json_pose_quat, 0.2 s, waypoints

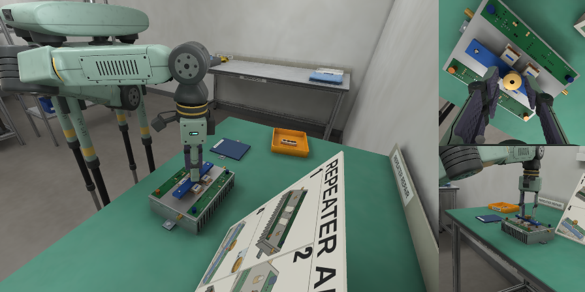R 723 -84 98, 0 0 -100, 76 -65 0, 36. Base. Camera 1020 -356 410, -54 66 -52, 76 64 3
{"arm": {"position": [0.723, -0.084, 0.098], "rotation": [0.000, -0.908, -0.419, 0.002], "gripper": 0.036}, "base": [0.000, 0.000, 0.000]}

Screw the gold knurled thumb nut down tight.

{"arm": {"position": [0.721, -0.084, 0.136], "rotation": [0.000, -0.906, -0.423, 0.002], "gripper": 0.070}}
